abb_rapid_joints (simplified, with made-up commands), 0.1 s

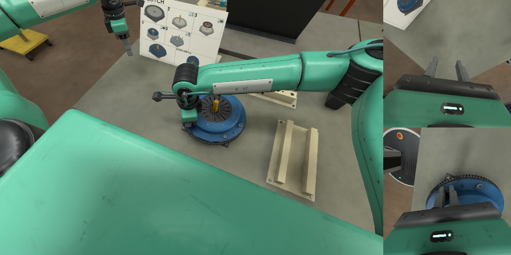R joints 89 -5 -104 101 -93 76 166, 386 161 886, 0 1 -100, 86 52 0, 12. L joints 97 73 -97 97 92 -90 -23, 552 495 989, -1 -1 -100, -73 -68 1, 46. Torso joints 630. Base. Camera 115 29 1402, 44 19 -88, 40 -92 0
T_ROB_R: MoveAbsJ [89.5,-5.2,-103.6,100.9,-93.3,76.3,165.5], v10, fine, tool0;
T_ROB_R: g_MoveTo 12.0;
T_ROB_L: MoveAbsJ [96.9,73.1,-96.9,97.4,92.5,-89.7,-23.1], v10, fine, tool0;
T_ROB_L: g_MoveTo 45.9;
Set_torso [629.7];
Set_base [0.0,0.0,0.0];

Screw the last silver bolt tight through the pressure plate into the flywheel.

T_ROB_R: MoveAbsJ [89.4,-5.3,-103.6,100.9,-93.3,76.3,165.6], v10, fine, tool0;
T_ROB_R: g_MoveTo 22.0;
Set_base [0.2,-0.2,0.0];
